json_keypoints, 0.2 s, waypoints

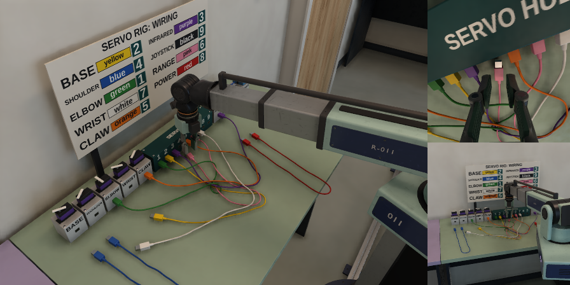R 317 -672 849, 0 0 -100, -100 1 0, 23. Base. Camera 752 72 1608, -44 -62 -65, -82 58 1
{"arm": {"points": [317.1, -672.3, 969.4, 338.7, -672.3, 849.4, 295.8, -671.8, 849.4]}, "base": [0.0, 0.0, 0.000]}

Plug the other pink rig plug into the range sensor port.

{"arm": {"points": [317.4, -669.1, 938.0, 339.3, -668.8, 818.0, 296.3, -668.6, 817.9]}, "base": [-0.6, -0.2, 0.000]}
